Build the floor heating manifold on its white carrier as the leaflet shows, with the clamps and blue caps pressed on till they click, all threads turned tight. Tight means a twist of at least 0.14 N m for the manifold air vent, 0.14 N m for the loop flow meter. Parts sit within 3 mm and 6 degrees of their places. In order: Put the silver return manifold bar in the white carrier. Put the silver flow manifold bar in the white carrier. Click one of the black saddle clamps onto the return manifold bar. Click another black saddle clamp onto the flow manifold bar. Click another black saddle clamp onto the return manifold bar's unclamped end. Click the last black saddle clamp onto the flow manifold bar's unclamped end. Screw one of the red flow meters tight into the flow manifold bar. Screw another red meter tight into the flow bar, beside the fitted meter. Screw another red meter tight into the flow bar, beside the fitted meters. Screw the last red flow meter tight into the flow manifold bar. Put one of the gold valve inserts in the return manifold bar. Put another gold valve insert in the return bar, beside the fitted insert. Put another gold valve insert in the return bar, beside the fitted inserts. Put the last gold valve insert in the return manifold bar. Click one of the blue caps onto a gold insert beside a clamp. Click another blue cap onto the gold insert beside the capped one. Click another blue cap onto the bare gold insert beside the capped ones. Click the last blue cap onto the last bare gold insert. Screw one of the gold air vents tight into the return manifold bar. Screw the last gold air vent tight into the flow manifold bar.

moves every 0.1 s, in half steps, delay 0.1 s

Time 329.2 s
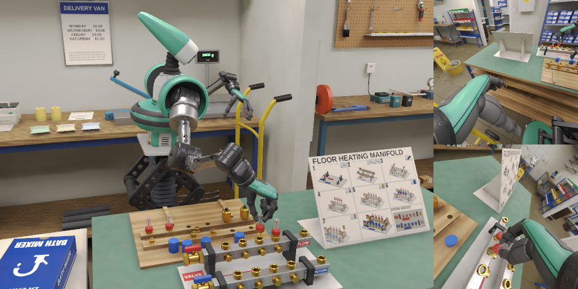C518 R531638511499600497596502529007t515534625i524556625m507556626r490542558l478541553e472616571 L523614715474584453415503553096t515512623i521394624m504394625r487393622l472396602e460617799

R500520500496502501500
R500512500500508500500
R500504500500518500500
R500502500500538500500
R500502500500558500500
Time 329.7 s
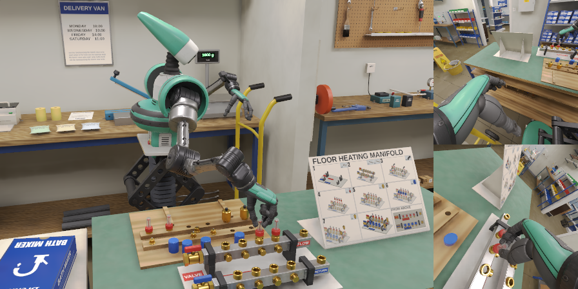C518 R531641511497600495598503520007t514534625i524556625m507556626r490542558l478541553e470620573 L523614715474584453415503553096t515512623i521394624m504394625r487393622l472396602e460617799

R500502500500584500500
R499502498500604500500i500497499r500501500
R499502498499614498500
R499502498499614498500
R500502500499614498500
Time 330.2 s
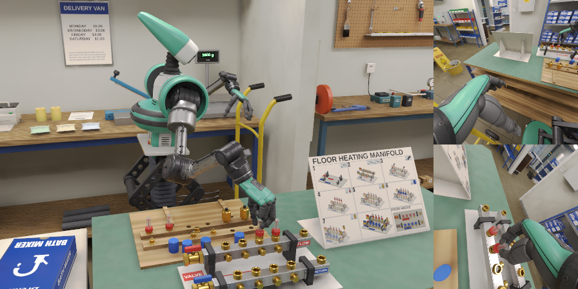C518 R531641511496600498580502441007t514534625i524556625m507557626r490542558l478541553e467632583 L523614715474584453415503553096t515512623i521394624m504394625r487393622l472396602e460617799

R500502500499614498500
R499500498499616498500t502509497m499495498
R497500499499616498500
R498500501499616498500
R500500500498612501500
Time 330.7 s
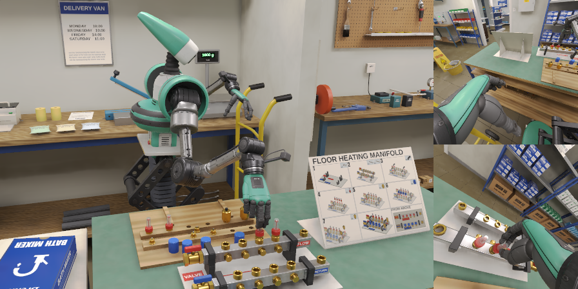C518 R530641511499600501491501400007t514535624i525557625m506556626r490543558l478541553e479633585 L523614715474584453415503553096t515512623i521394624m504394625r487393622l472396602e460617799

R499500498498596501500
R497500499498576501500
R497500499500568500500e578476513
R496500498500572500500t503508498m500496499e611468534
R500500500500580500500t503510498e624446535
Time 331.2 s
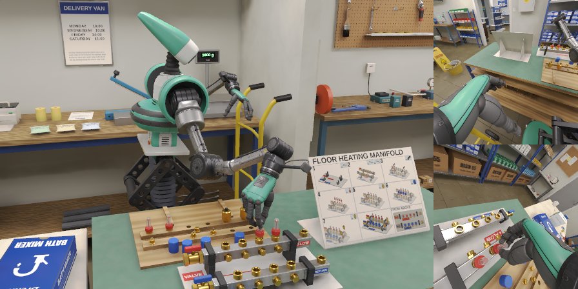C518 R530641511500600500423500436007t514534624i524556625m506555625r490543558l478541553e501626587 L523614715474584453415503553096t515512623i521394624m504394625r487393622l472396602e460617799

R500500500499584503500t504509498m500498500e606420518
R500500500499572503500t504508498r500499501e572416500
R500500500499554503500t504509498e541428492
R498500501498530501500t504508498
Rl501499501
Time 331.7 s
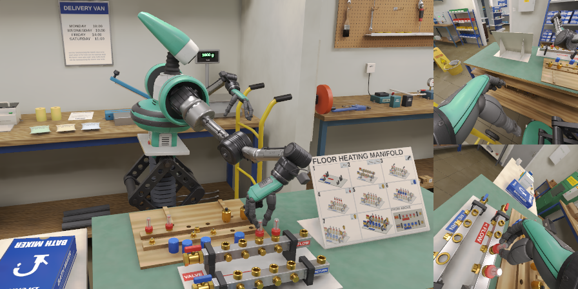C518 R530642511500600500400500492007t514534625i525557625m506555626r490542558l478541553e518608588 L523614715474584453415503553096t515512623i521394624m504394625r487393622l472396602e460617799

Ri498496499
R499500498t503509498m500497499
Rt503510497i498495498m500497498
Rr499501499l500501499
Rt502507498i499496499m500498499r500501499
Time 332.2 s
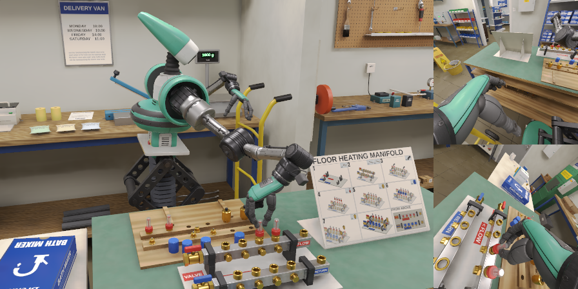C518 R530642511500600500400500493007t515534625i524557625m506555626r490542558l479541553e517608588 L523614715474584453415503553096t515512623i521394624m504394625r487393622l472396602e460617799

Rt501502500i500499500m500499500r500500499l500500499
R497500499500494500500t500499500i500501500m500501500r500499501l500499501e507504510
R498500501500474500500t500499500i500501500m500501500r500499501
R500502500500450500500t500499500i500503500m500503500
R500502500500420500500t500498500i500503500m500503500
R500500500500396500500t500495500i500506500m500508500r500500501l501500501
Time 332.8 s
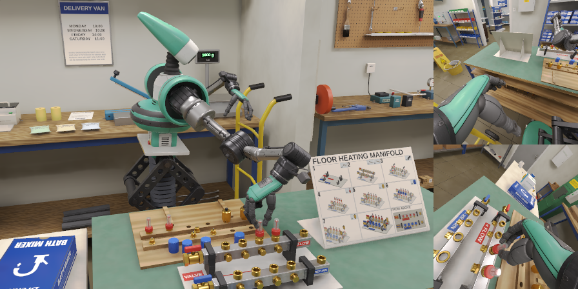C518 R530642511500600500405500469011t515532625i524559626m506557626r490541559l478540554e517618595 L523614715474584453415503553096t515512623i521394624m504394625r487393622l472396602e460617799

R498500501498384501500m500508500r500499504l501499502
R498500501498380501500t500498500r500499504l500499504
R498498501498380501500r500500504l500499504e451558528
R497498499500380500500t501501499m500500499r500500502l500500503
R497500499500382500500r500500502
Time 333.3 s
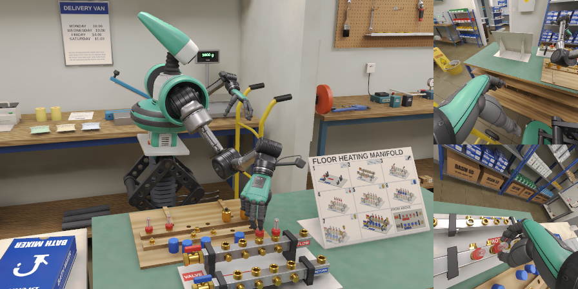C518 R530642511499600499480499402022t515528625i524565626m506565626r490540564l479539558e506635604 L523614715473584453415503553096t515512623i521394624m504394625r487393622l472396602e460617799

R499500498500382500500r500500502l500500501
R500500500500380500500
R499498498502380499500
R501500497503380498500
R502500499503380498500
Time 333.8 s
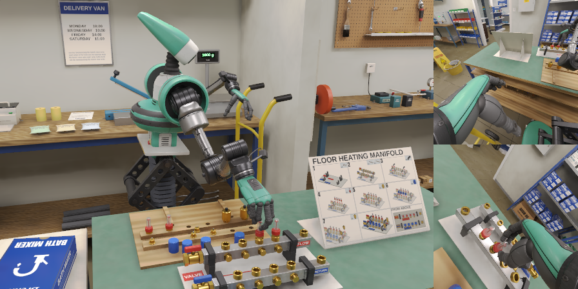C518 R530642511498600498576500435021t515529624i524565626m506565625r490540566l478539559e497634594 L523614715474584453415503553096t515512623i521394624m504394625r487393622l472396602e460617799

R502500499502380499500
R500498500502384499500
R501496502503408498500
R501496502503438498500
R501498502503466501500
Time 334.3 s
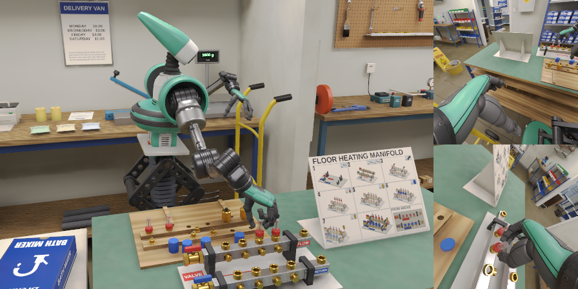C518 R530642510499600498597501523021t515529624i524565626m506565625r490540566l478539559e490620577 L523614715474584453415503553096t515512623i521394624m504394625r487393622l472396602e460617799

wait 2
R498498501500500500500
hold
R500500500
Rt500502500i500496500m500498500
R500500500502502499500t500504500i500494500m500496500
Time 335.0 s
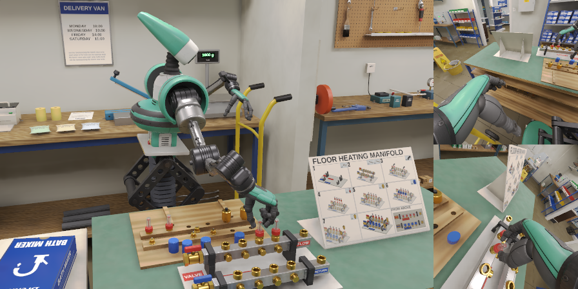C518 R530642510499600499594501533021t515529624i524564626m506565625r490540566l478539559e490618575 L523614715474584453415503553096t515512623i521394624m504394625r487393622l472396602e460617799

R500498500i500494499m500496500
R500498500499504498500t500504500i500494499m500496500
R500498500499504498500t500504500i500494500m500496500
R500500500500510500500i499500500m500496500
R500500500500518500500t500499500i499501500m500495500
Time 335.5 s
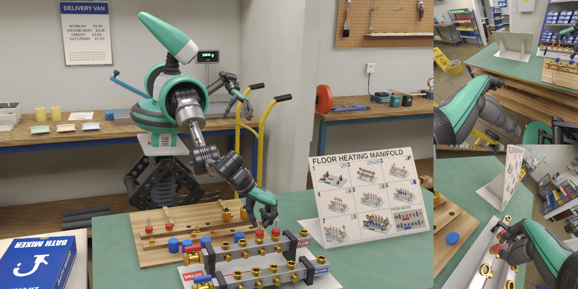C518 R530641510500600499595500530009t515533624i524557626m506559625r490540566l478539559e490619576 L523614715474584453415503553096t515512623i521394624m504394625r487393622l472396602e460617799

R500500500500538500500m500498500
R499500498500560500500t500505499i500494499m500499499
R497502499500586500500t501510497i499492498m500497497r500500497l501501498
R498500501500604500500t501513496i499491497m500496497
R499500503500612500500t502511497r500500497l501501497e531552575
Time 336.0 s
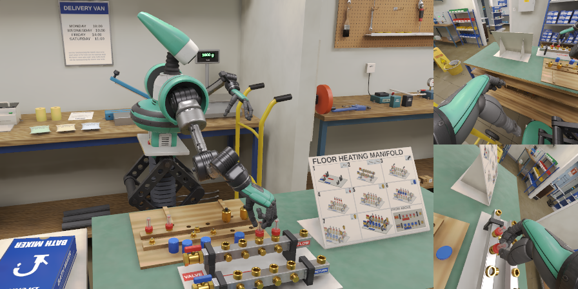C518 R530642510500600499598500478007t514535624i524557626m506557624r490540564l479539558e493631588 L523614715474584453415503553096t515512623i521394624m504394625r487393622l472396602e460617799

R501500502500614500500r500500497
R500500500500616500500l500500498
R500500500501616502500t504510497r500500497l500500498
R500500500501616502500t505510497m500496499r500500497l500500498
R500500500499616503500
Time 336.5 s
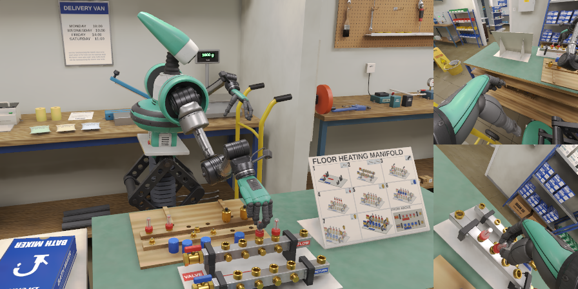C518 R530642511500600500531500405006t513536624i525557625m506557624r490540560l479540555e503637603 L523614715474584453415503553096t515512623i521394624m504394625r487393622l472396602e460617799

R500500500499616503500i497492498r500501497l500501498
R500500500499614503500
R500500500501616502500
R499500498501616502500t505511497i498492497r499501499l500501498
R499500498501616502500e559404458
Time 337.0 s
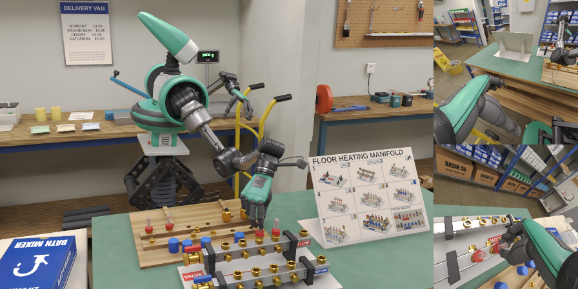C518 R530642511501600500434500425006t514535624i524557626m506556625r491541557l479541552e515625600 L523614715474584453415503553096t515512623i521394624m504394625r487393622l472396602e460617799

R499500498500612500500e561380457
R500498500500588500500t505512496m500498499r500501499e540388459
R500498500499560503500
R499500498498532501500
R497498499500512500500t505510497m500498499
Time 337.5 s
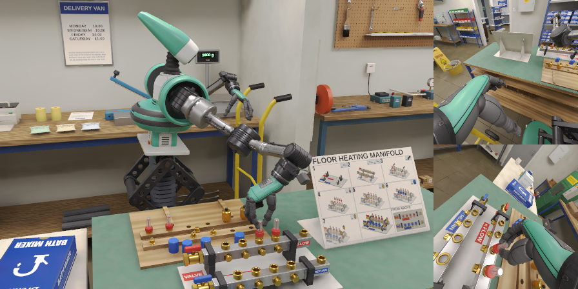C518 R530642511499600500400499493006t514535624i524556626m506556625r490543556l478542551e523603591 L523614715474584453415503553096t515512623i521394624m504394625r487393622l472396602e460617799

Rt506512496
hold
Rt504509497i499494498
R499498498500498500500t501503499i499498499m500499499
R499498498500492500500t500499500i500501500m500501500
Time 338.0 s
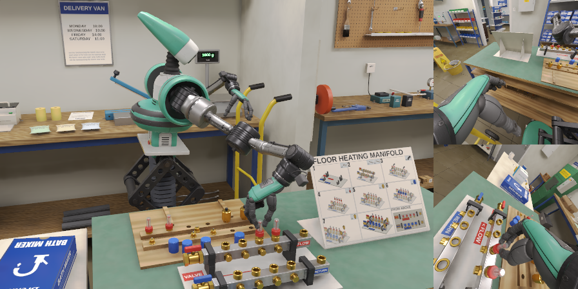C518 R530642511499600500400499495007t514534624i524556626m506556624r490543556l478542551e522603591 L523614715474584453415503553096t515512623i521394624m504394625r487393622l472396602e460617799

R497498499500474500500t500499500i500502500m500502500e513524530
R498498501499450498500t500499500i500502500m500502500
R500500500500422500500t501498500i500503500m500503500
R500500500500400500500t500495500i500507500m500506500r500499502l500499501
R498500501500388500500m500506501r500497503
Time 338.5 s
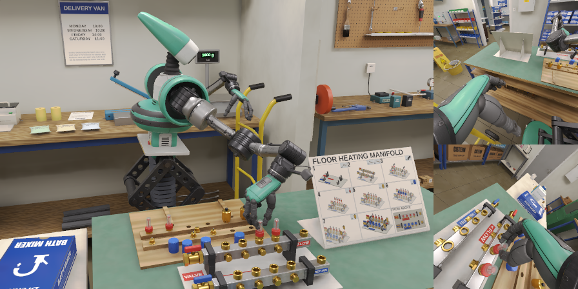C518 R530642510500600500417500445015t515530624i524561626m506560624r490542556l478542551e525615603 L523614715473584453415503553096t515512623i521394624m504394625r487393622l472396602e461617799

R498500501498386501500t500498500r500498506l500499504
R498500501498386501500r500499504l501497505
R498500501500388500500t501501500m500501500r500500503l501498506
R499500498500388500500i499500500r500500502e476524497
R499500498499386498500r500500502l500501503
